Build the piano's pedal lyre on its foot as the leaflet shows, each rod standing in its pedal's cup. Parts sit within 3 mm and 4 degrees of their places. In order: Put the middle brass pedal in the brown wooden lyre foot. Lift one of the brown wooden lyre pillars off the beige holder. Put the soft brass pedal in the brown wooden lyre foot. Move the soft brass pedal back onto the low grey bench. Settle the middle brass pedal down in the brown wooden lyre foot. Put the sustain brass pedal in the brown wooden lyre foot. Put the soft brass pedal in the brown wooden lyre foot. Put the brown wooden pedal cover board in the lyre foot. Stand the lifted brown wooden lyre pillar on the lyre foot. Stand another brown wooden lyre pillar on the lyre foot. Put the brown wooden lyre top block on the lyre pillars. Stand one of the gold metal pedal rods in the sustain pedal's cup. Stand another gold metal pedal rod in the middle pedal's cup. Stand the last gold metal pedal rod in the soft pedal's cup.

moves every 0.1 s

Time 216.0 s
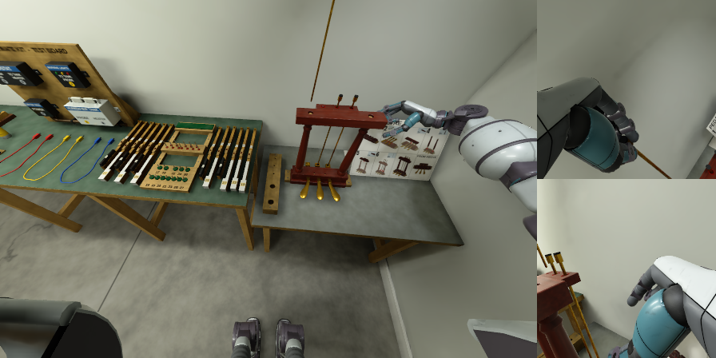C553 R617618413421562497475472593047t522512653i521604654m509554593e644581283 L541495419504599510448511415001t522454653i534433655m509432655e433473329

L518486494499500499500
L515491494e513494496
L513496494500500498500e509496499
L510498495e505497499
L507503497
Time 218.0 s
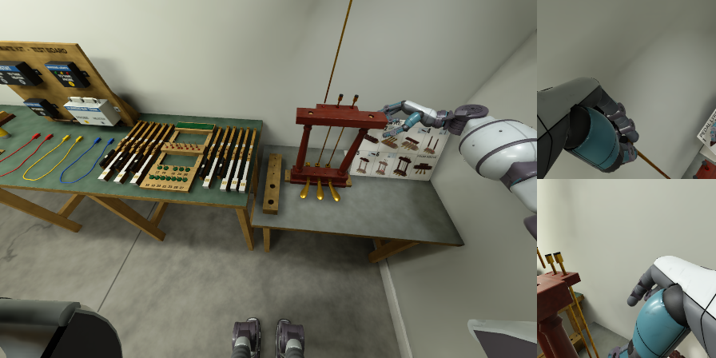C553 R617617412421562497475472593047t522512653i521604654m509554593e644581283 L550495415507599509448511415001t522454653i534433655m509432655e438473328

L497505501
L497504501
L498503501
L499503501
hold
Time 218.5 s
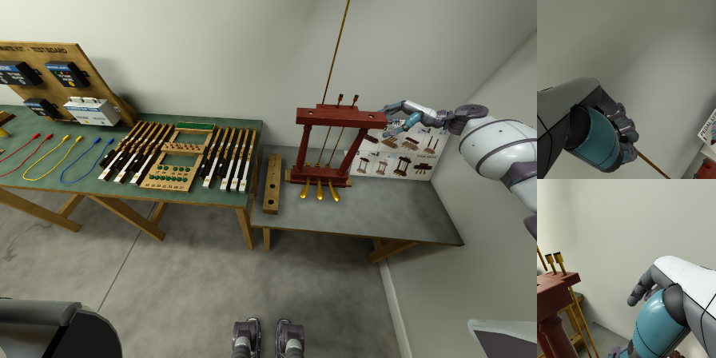C553 R617617412421562497475472593047t522512653i521604654m509554593e644581283 L548497416507599509448511415001t522454653i534433655m509432655e437474329

L500501500
hold
hold
L499501499
L499502499
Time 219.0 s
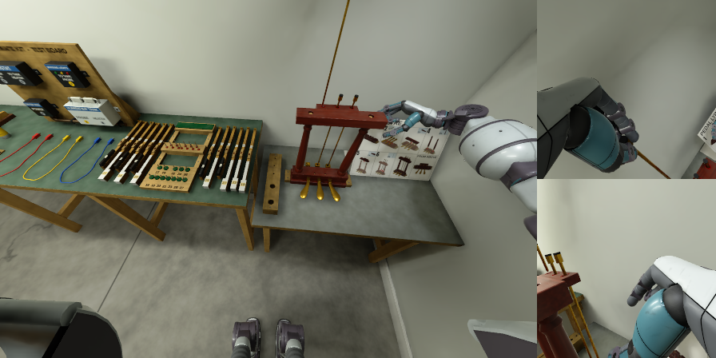C553 R617617412421562497475472593047t522512653i521604654m509554593e644581283 L548497416507599509448511415001t522454653i534433655m509432655e436474329

L498504499
L499505499
L499505500
L500505500
L500505500
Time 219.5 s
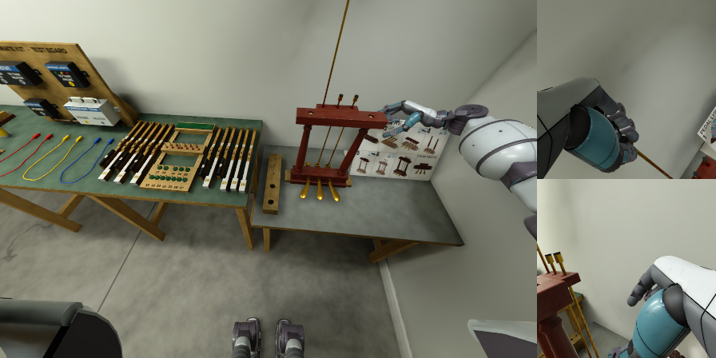C553 R617617412421562497475472593047t522512653i521604654m509554593e644581283 L548500416507599509448511415001t522454653i534433655m509432655e435475329

hold
hold
hold
L500503499e499497498
L500509499500500501500
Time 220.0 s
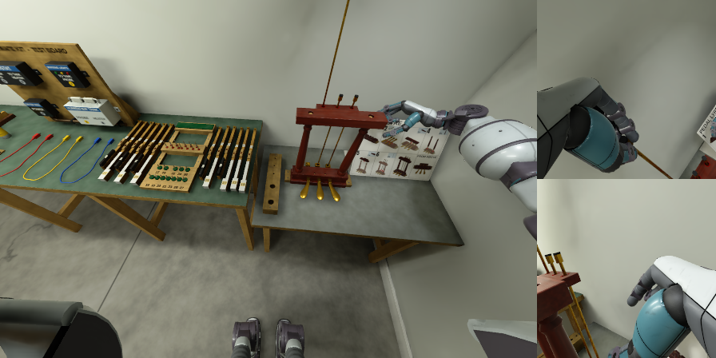C553 R617617413421562497475472593047t522512653i521604654m509554593e644581283 L548502416507599509448511415001t522454653i534433655m509432655e435475330

L500516500
L500523501
L501530501
L501533500e495508505
L501537499e494509505
